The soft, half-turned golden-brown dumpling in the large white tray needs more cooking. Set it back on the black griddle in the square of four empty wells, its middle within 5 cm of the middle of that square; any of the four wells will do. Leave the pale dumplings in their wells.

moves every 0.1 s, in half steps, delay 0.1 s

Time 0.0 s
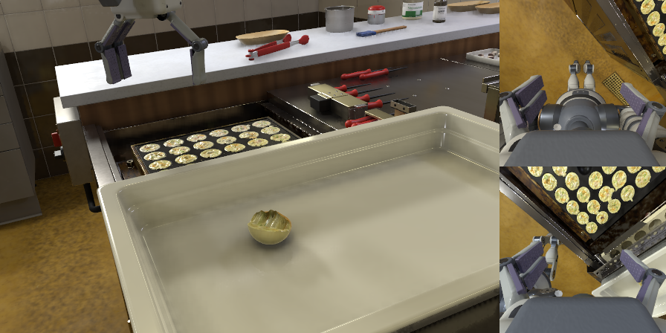C525 R465540411500600500592500462120e401503407 L381525435500600500592500462120e322499440

hold
R507500488
R517502468500500500460e514496497
R530502443e526492493
R543504422e541490488
R550502408e552488481
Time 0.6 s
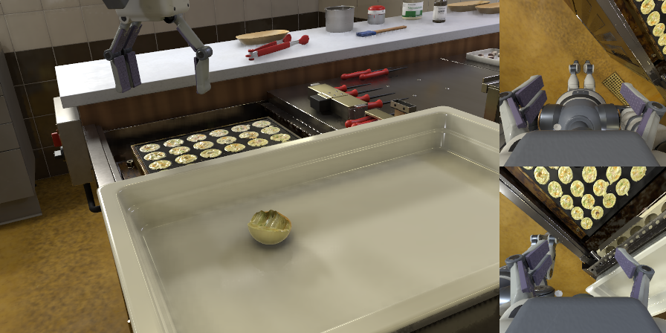C525 R469540403500600500592500462095e404502406 L381525435500600500592500462120e322499440

R556502399e560488478
R557500396e568488473
R558502394e572492470
R558504394e575498467
R558504394e579502462
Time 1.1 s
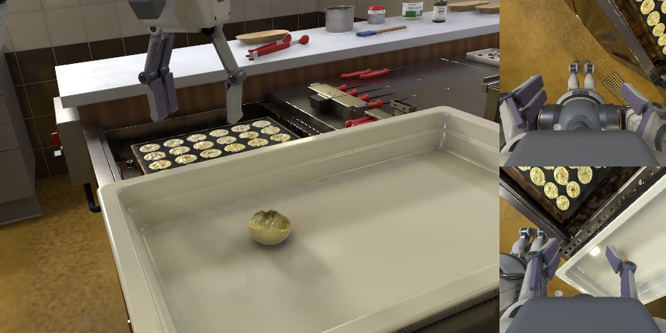C525 R484541378499600501592501462080e420499399 L381525435500600500592500462120e322499440

R557506397e578506459
R553508402e576510459
R547512417e566514461
R538514429e553516467
R528512451e537514476
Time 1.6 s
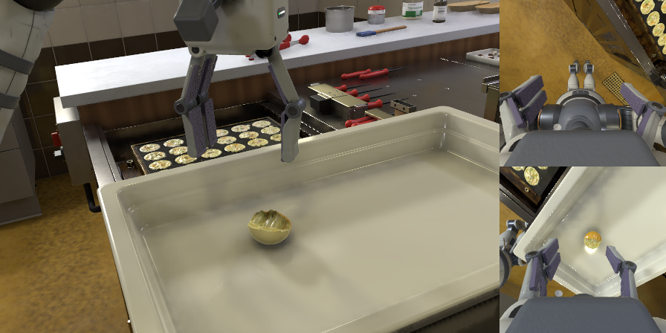C525 R497543354499600501592501462080e440501388 L381525435500600500592500462120e322499440

R519508469e523508485
R511506483e511504494
hold
hold
hold
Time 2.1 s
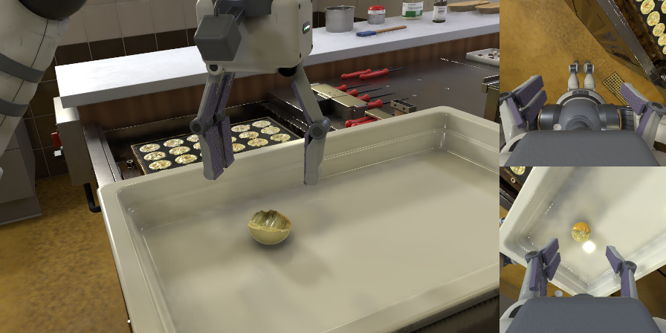C525 R500544347500600500592500462080e446503384 L381525435500600500592500462120e322499440

hold
R499502502
R502518511e505514519
R504538519e513528537
R504552519e521540547
R504556512e519536539
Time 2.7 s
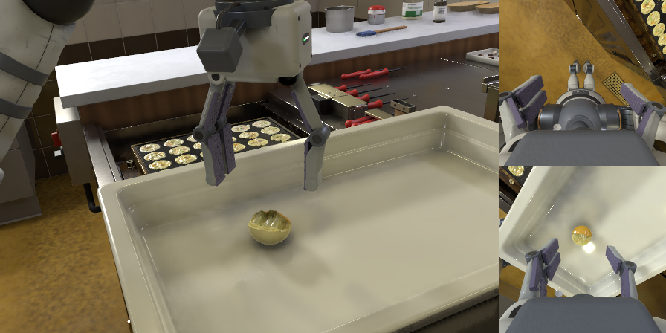C525 R500548349500600500592500462080e447505388 L381525435500600500592500462120e322500440

R502554507e513526528
R500546504e506516517
R499534502e504510512
R500524500500500500460
R500514500500500500460
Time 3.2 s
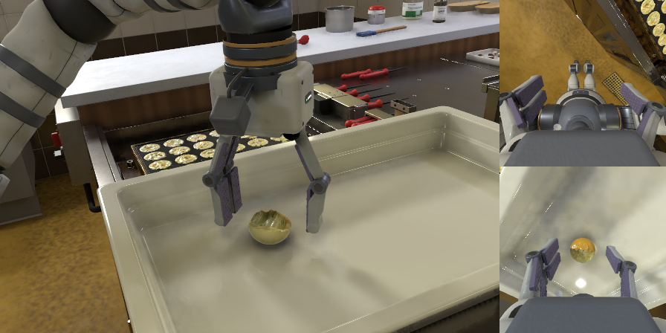C525 R501561351500600500592500462080e450512395 L381525435500600500592500462120e322499440

R500510500500500500460
hold
R500500500500500500460
R500500500500500500471
hold
